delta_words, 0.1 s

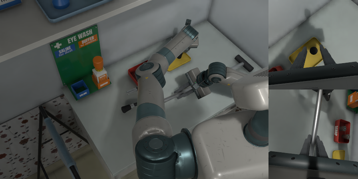R 211 1169 809, -49 85 17, -44 -41 80, 18. L 244 1170 1098, 0 89 47, 100 0 1, 50. Base. Camera 1227, 0 81 58, 100 0 0

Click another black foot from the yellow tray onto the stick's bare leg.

R right 1 up 2 tipaway 0 close 18 L down 23 near 1 tipaway 0 B500500500
